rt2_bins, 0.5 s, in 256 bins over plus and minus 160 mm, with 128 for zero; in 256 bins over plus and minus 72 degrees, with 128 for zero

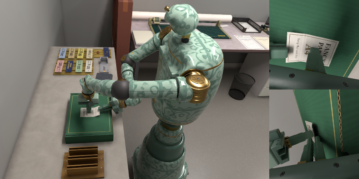R 455 -11 899, 93 2 -37, -37 -1 -93, 6. L 523 -6 891, 2 0 -100, 100 2 2, 0. Base. Camera 436 915 1823, -14 -76 -63, -99 11 9

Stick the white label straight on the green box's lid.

0 112 80 144 128 122 128 190 127 128 132 128 128 128 255 128 128 128
